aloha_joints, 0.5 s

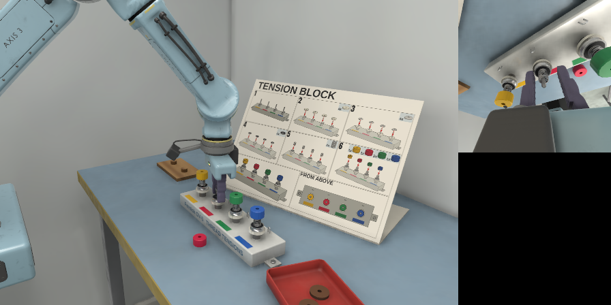R joints 16 40 -2 103 -9 44 -13, 551 -155 70, -1 1 -100, -31 -95 0, 33. Torso joints 518. Camera 161 -805 427, 51 79 -34, 84 -54 0
[0.281, 0.696, -0.035, 1.792, -0.162, 0.774, -0.229, 0.46, 0.518]

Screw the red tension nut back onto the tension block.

[0.338, 0.605, -0.010, 1.961, -0.164, 0.679, -0.306, 0.51, 0.518]
